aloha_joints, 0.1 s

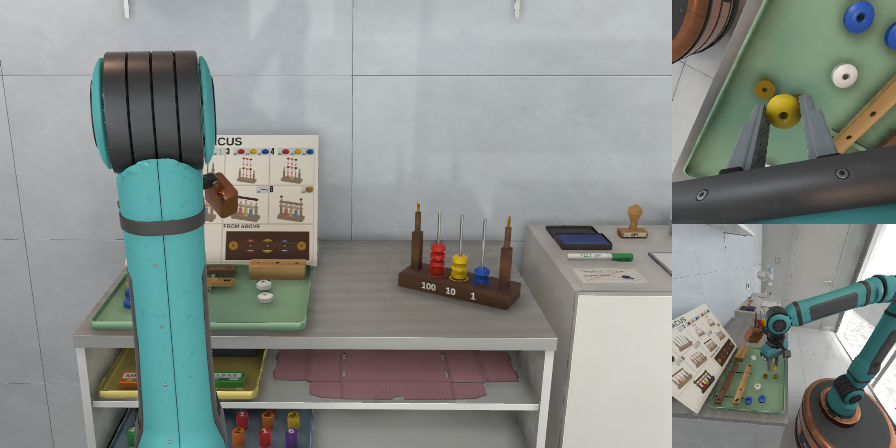R joints -28 -10 120 0 70 57, 482 224 100, 0 0 -100, 49 87 0, 29. Camera -658 -412 599, 91 27 -31, 28 -96 0
[-0.486, -0.168, 2.095, 0.004, 1.214, 0.998, 0.26]

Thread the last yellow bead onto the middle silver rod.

[-0.368, -0.174, 2.045, -0.005, 1.271, 0.847, 0.00]
